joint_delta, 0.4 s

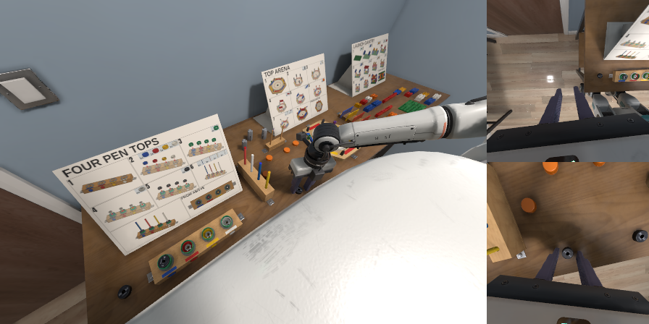R joints 89 92 -122 126 -111 64 -118, 274 -400 21, 0 -1 -100, -38 -92 1, 44. L joints 125 84 -100 114 -76 111 -141, 340 410 308, 0 0 -100, 11 -99 0, 30. Torso joints 383. Base. Head -34 51. Camera 133 -43 567, 52 -36 -77, -56 -83 0

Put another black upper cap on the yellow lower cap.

R496497497497495493503460 B500500500 E500500
